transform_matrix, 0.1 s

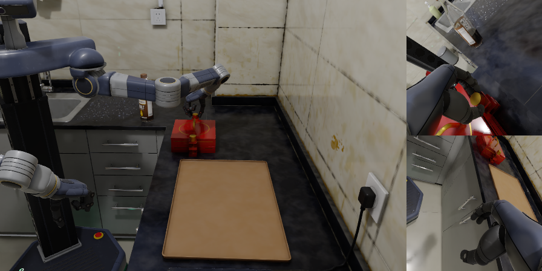R 509 -29 91, 0 0 -100, -34 94 0, 63, tips 15 8 124, 24 85 125, 7 85 125, -10 40 66, -21 39 60. L 145 645 90, -2 0 -100, 83 56 -2, 27, tips 15 -26 125, 24 -67 125, 6 -68 126, -10 -40 66, -22 -39 59. Base. Camera 1284 -181 684, -71 54 -45, 61 79 0
right matrix: -0.941 -0.337 -0.004 0.509 -0.337 0.941 0.000 -0.029 0.004 0.002 -1.000 0.091; gripper: 0.063; thumb: 0.015 0.008 0.124; index: 0.024 0.085 0.125; middle: 0.007 0.085 0.125; ring: -0.010 0.040 0.066; little: -0.021 0.039 0.060
left matrix: -0.564 0.826 -0.021 0.145 0.826 0.564 0.001 0.645 0.013 -0.017 -1.000 0.090; gripper: 0.027; thumb: 0.015 -0.026 0.125; index: 0.024 -0.067 0.125; middle: 0.006 -0.068 0.126; ring: -0.010 -0.040 0.066; little: -0.022 -0.039 0.059
base: 0.000 0.000 0.000

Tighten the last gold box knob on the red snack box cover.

right matrix: -0.941 -0.337 -0.005 0.510 -0.337 0.941 0.001 -0.029 0.004 0.003 -1.000 0.091
left matrix: -0.603 0.798 -0.002 0.147 0.798 0.603 0.002 0.645 0.003 0.000 -1.000 0.090; thumb: 0.016 -0.026 0.125; little: -0.021 -0.039 0.060
